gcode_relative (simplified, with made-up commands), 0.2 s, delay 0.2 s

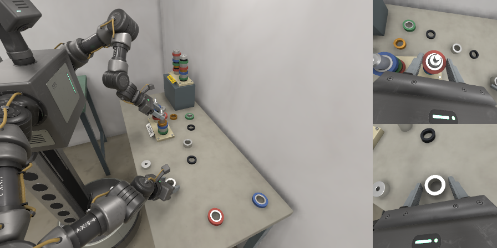R 495 -312 21, 51 49 -71, 69 -72 0, 65. L 510 23 143, 71 -2 -71, -2 -100 0, 56. Base. Camera 457 -729 667, 19 76 -62, 97 -23 1

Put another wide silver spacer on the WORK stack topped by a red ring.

T1 G91 G1 X-0.3 Y-0.1 Z-0.6 A0.0 B0.0 C0.0 S37.3
T2 G91 G1 X0.2 Y0.0 Z-7.2 A0.0 B0.0 C0.0 S46.7
